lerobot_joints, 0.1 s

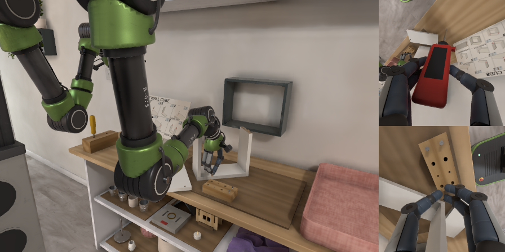R joints -10 1 104 -16 -67 -155, 529 -175 876, 1 0 -100, -97 25 -1, 1, tips 0 -8 144, 12 13 145, -12 8 147. L joints 15 17 140 0 -113 -138, 503 271 1175, 29 -37 -88, 70 71 -7, 35, tips 0 19 141, 12 -33 148, -12 -32 148. Torso joints 685. Base. Camera -209 -552 1314, 79 53 -30, 56 -83 1
{"right_j1.pos": -9.5, "right_j2.pos": 0.5, "right_j3.pos": 103.7, "right_j4.pos": -16.4, "right_j5.pos": -67.1, "right_j6.pos": -154.9, "right_grip.pos": 1, "right_thumb_x.pos": 0.0, "right_thumb_y.pos": -7.8, "right_thumb_z.pos": 144.5, "right_index_x.pos": 11.5, "right_index_y.pos": 13.3, "right_index_z.pos": 145.0, "right_middle_x.pos": -11.5, "right_middle_y.pos": 8.3, "right_middle_z.pos": 146.8, "left_j1.pos": 15.0, "left_j2.pos": 17.1, "left_j3.pos": 139.5, "left_j4.pos": 0.4, "left_j5.pos": -112.7, "left_j6.pos": -138.5, "left_grip.pos": 27, "left_thumb_x.pos": 0.0, "left_thumb_y.pos": 19.4, "left_thumb_z.pos": 141.0, "left_index_x.pos": 11.5, "left_index_y.pos": -32.7, "left_index_z.pos": 147.8, "left_middle_x.pos": -11.5, "left_middle_y.pos": -31.9, "left_middle_z.pos": 147.8, "t1.pos": 684.6, "forward.pos": 0.0, "left.pos": 0.0, "turn_left.pos": 0.0}

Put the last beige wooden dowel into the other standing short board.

{"right_j1.pos": -11.5, "right_j2.pos": 2.1, "right_j3.pos": 108.0, "right_j4.pos": -18.7, "right_j5.pos": -74.1, "right_j6.pos": -152.2, "right_grip.pos": 0, "right_thumb_x.pos": 0.0, "right_thumb_y.pos": -1.2, "right_thumb_z.pos": 141.6, "right_index_x.pos": 11.5, "right_index_y.pos": 13.5, "right_index_z.pos": 145.0, "right_middle_x.pos": -11.5, "right_middle_y.pos": -2.5, "right_middle_z.pos": 142.0, "left_j1.pos": 15.0, "left_j2.pos": 17.2, "left_j3.pos": 139.6, "left_j4.pos": 0.5, "left_j5.pos": -112.9, "left_j6.pos": -138.5, "left_grip.pos": 16, "left_thumb_x.pos": 0.0, "left_thumb_y.pos": -13.3, "left_thumb_z.pos": 121.3, "left_index_x.pos": 11.5, "left_index_y.pos": 1.9, "left_index_z.pos": 136.3, "left_middle_x.pos": -11.5, "left_middle_y.pos": 0.8, "left_middle_z.pos": 137.4, "t1.pos": 684.8, "forward.pos": -0.1, "left.pos": 0.0, "turn_left.pos": 0.0}
